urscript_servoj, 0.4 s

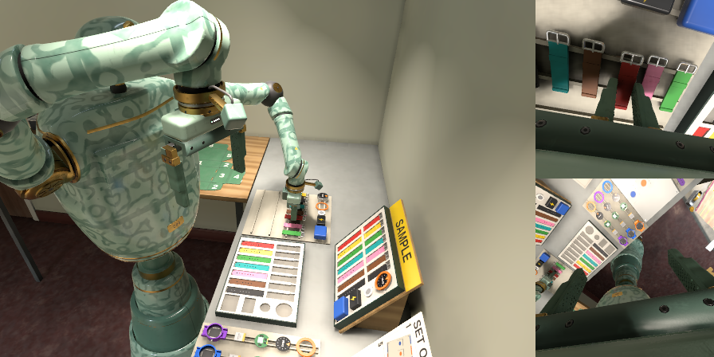R joints 142 22 -117 73 -89 122 -173, 463 -157 583, 3 0 -100, -10 -99 0, 110. L joints 65 76 -109 106 81 -57 78, 298 426 41, 0 0 -100, 40 -92 0, 21. Torso joints 472. Base. Camera 790 -491 885, -46 70 -55, 83 55 -1
servoj([2.4776, 0.3865, -2.0445, 1.2708, -1.5552, 2.1286, -3.0176]) # right
rq_move(0) # right
servoj([1.1356, 1.3333, -1.9103, 1.8488, 1.4220, -0.9921, 1.3691]) # left
rq_move(207) # left
set_torso([0.472])
set_base([0.000, 0.000, 0.0000])

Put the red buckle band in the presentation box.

servoj([2.4778, 0.3872, -2.0441, 1.2725, -1.5551, 2.1278, -3.0162]) # right
servoj([1.1674, 1.1599, -1.8843, 1.9105, 1.4061, -1.1464, 1.6552]) # left
rq_move(229) # left
set_base([0.000, 0.000, -0.0003])
